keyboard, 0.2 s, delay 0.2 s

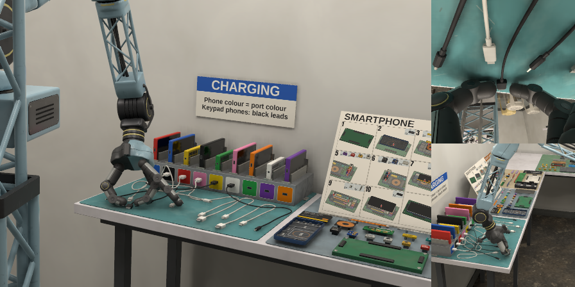R -202 486 1531, 4 87 -50, 99 -11 -11, 19, tips 0 -22 158, 30 125 157, 0 20 160, -30 125 157. Camera 495, 1 20 98, 100 -5 0

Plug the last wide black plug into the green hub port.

> x4 thumb 0 2 0 middle 0 -3 0
